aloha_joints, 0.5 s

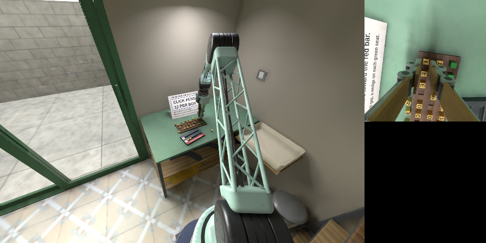R joints 29 57 78 0 44 -118, 848 -446 61, 0 0 -100, -100 2 0, 19. Torso joints 144. Base. Camera 56 171 804, 68 -35 -64, -46 -89 0
[0.499, 1.003, 1.365, -0.001, 0.776, -2.051, 0.11, 0.144, 0.000, 0.000, 0.000]

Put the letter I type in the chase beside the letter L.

[0.499, 1.017, 1.365, 0.000, 0.762, -2.052, 0.11, 0.144, 0.000, 0.000, 0.000]
